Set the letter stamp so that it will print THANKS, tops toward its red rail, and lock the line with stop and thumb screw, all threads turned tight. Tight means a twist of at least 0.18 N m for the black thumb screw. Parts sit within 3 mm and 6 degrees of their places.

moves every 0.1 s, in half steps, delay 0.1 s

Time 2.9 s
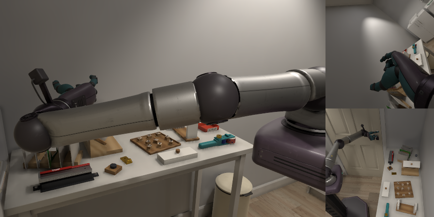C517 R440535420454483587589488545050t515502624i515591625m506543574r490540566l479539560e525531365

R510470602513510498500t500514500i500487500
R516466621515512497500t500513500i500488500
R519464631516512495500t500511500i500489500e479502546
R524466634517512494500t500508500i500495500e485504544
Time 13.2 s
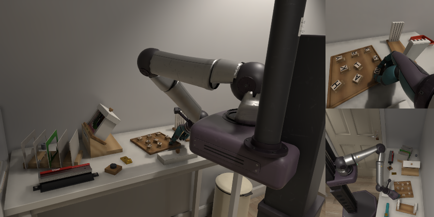C517 R516629530446584507514500599009t515530625i515565626m506543574r490540566l478539559e491526466

Rt500501500i500498500
Rt501507498i501493498m500500499r500500499
Rt501514495i502487495m500500497r500500497l501500497
Rt501518494i502483494
R500498500m500500497r500500497
R500490500i503483494m500500497r500500497l501501498
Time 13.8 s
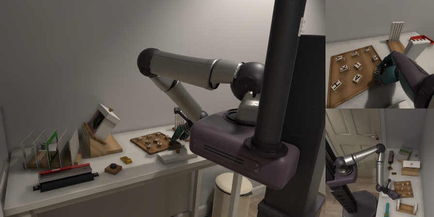C517 R516629530446584507514500599007t515531624i515563625m506544571r490540563l479539557e491526466

R500480500t502517494m500500497r500500497l501501498
R503464499m500500497r500500497l500500498
R499452497m500500497r500500497l500500498e494464483
R489450487501498498500e491456475
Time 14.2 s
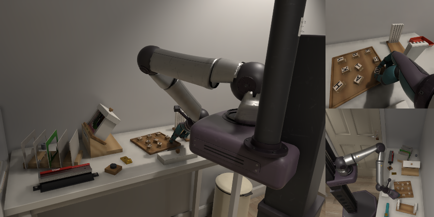C517 R516625530446584507514500599007t515532624i516563625m506544568r490540560l479540554e491521465

R472460473501494498500m500500497r500501497l500501498e483464461
R448472453500488500500e476466448
R427484434500484500500m500500497l500501498e471472433
R411488421500482500500t502517495m500501498r499501499e468474418
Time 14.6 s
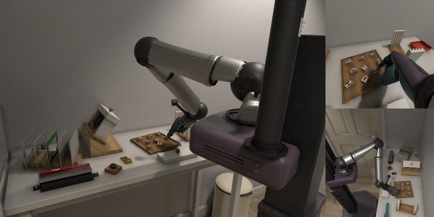C517 R510619524446584505509500600007t515532624i516563625m506544565r491541557l479541552e487515456

R404492413500480500500e469472412
R403492412499478502500e472472409
R402490414499478502500r500502499e477470405
R400490413500478500500
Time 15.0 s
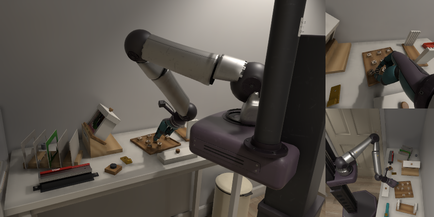C517 R490617506446584497495500600007t515531624i516563625m506545563r490542556l478541551e482510439

R400490413500480500500
R401490411499480502500e497470411
R402490412499478502500e500474413
R402490414500478500500e504474415
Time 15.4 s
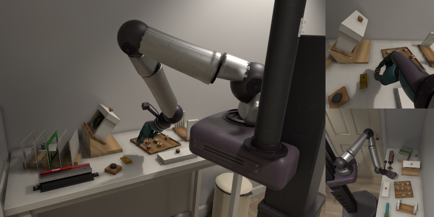C517 R471615490447584490481500598007t515532624i516563625m506545563r490543556l478541551e481504422

R402490414500478500500e508474420
R400490413500480500500
R401490411500480500500
R402490412500480500500e516482438
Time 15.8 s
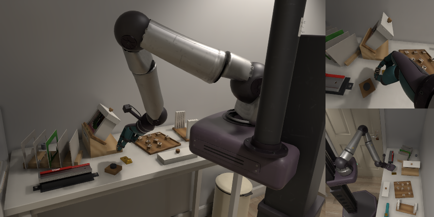C517 R452614473449584483469500595007t515532624i516563625m506545563r490543556l478541551e483499408

R403490415500478500500e514486446
R409492420500480500500e512492454
R419492428499482502500e509494464
R440500447499488502500
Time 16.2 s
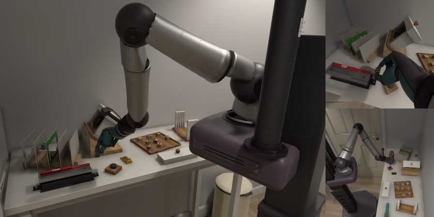C517 R435612458451584477457500590007t515532624i516563625m506545563r490543556l478541551e485497399

R462506465500492500500
R484510484500496500500
R495508493
hold
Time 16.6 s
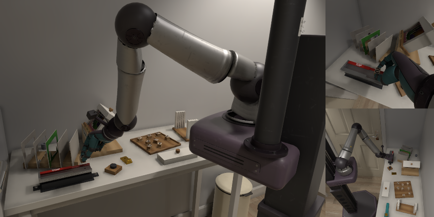C517 R430614453452584475454500589007t515532624i516563625m506545563r490543556l478541551e485498397

hold
hold
R504504502
R504510500500502500500
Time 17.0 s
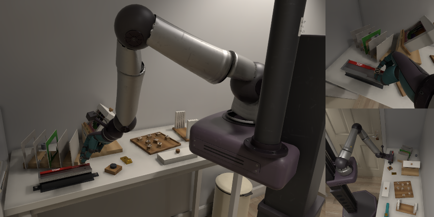C517 R430615453452584475454500589007t515532624i516563625m506545563r490543556l478541551e485499397

R504518500499504502500
R505522498499504502500
R504524500
R503522499500502500500
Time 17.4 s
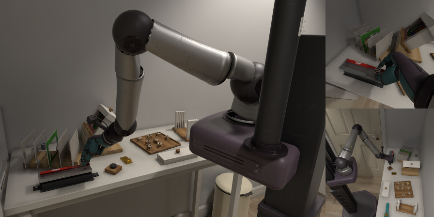C517 R430619453451584475455500589007t515532624i516563625m506545563r490543556l478541551e483503397

R501514498
R497508496
R489502494
R482500490
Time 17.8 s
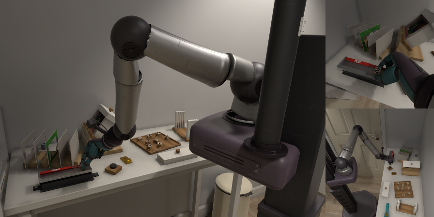C517 R429621452451584476456500590007t515532624i516563625m506545563r490543556l478541551e483505396

R479500488
R480500487
R483500489
R490500492
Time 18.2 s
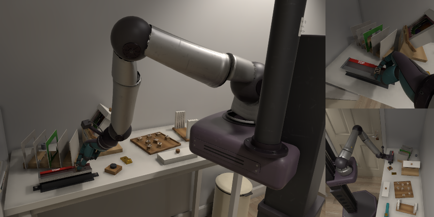C517 R425621450451584476456501590007t516532624i516563625m506545563r490543556l478541551e483505395

R496498495
Re501506489
hold
hold
